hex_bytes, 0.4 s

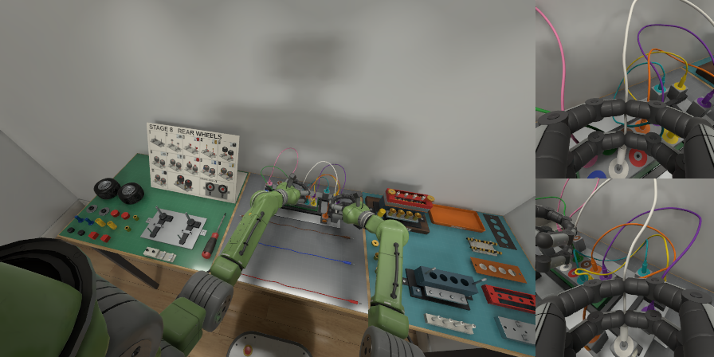R 265 680 484, -37 47 80, 91 0 42, 0, tips 18 -6 131, 18 6 132, -18 6 131, -18 -7 131. L 139 679 551, 60 47 65, 73 0 -68, 0, tips 18 7 132, 18 -6 132, -18 -6 132, -18 7 132. Base. Camera 1631, 0 75 66, 100 0 0

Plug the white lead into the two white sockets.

7A47EC776800800800FFF80081A7E68007CD7D98007C37CF80083C7CF7A97D0771800800800FFF80080D80D8007F380D8007F380D80081A80D800800800
